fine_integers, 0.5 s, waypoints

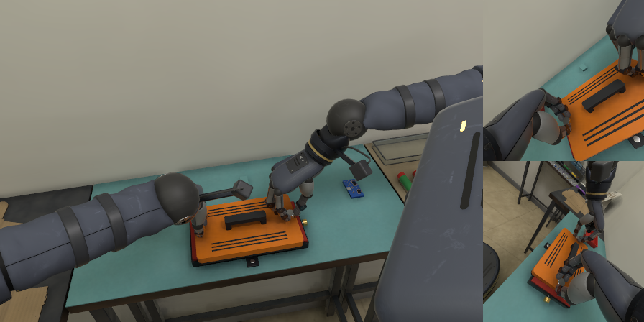R 445 -43 52, 0 0 -100, 18 98 0, 9, tips 15 34 124, 24 56 125, 6 59 125, -10 42 56, -22 42 51. L 487 139 51, 0 -1 -100, -98 21 0, 9, tips 14 -34 124, 24 -58 125, 7 -58 125, -10 -43 56, -22 -41 51. Base. Camera 19 194 608, 72 -24 -65, -36 -93 -6
44503,-4268,5234,2835,31282,-77,883,1454,3390,12431,2407,5616,12513,574,5931,12484,-998,4200,5601,-2191,4180,5066,48682,13936,5150,19722,-24368,144,922,1433,-3402,12386,2405,-5832,12524,666,-5816,12510,-999,-4307,5576,-2186,-4148,5107,0,0,0

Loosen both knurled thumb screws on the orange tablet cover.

44728,-4336,5155,-11947,29002,-60,0,1454,4726,12017,2279,5091,12326,634,5336,12293,-1043,4148,5665,-2156,4183,5049,48783,13844,5045,28723,-12455,90,0,1687,-4666,11996,2242,-5114,12272,649,-5338,12324,-1009,-4361,5544,-2147,-4148,5107,4,-1,1
